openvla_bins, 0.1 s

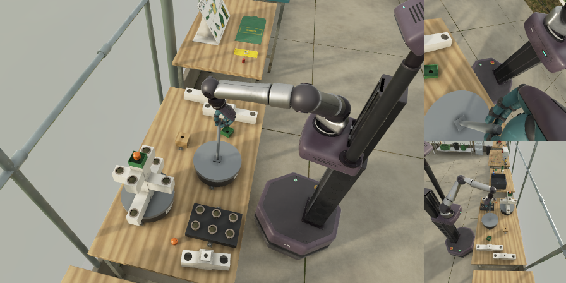R 39 -80 1343, -29 64 71, 94 4 34, 10, tips 14 29 124, 24 54 125, 6 53 126, -10 43 56, -22 41 51. Base. Camera 1359, 2 -63 -78

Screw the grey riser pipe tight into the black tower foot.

127 128 128 128 124 122 19 127 122 130 128 131 129 128 132 130 128 128 128 128 128 128 128 128 128
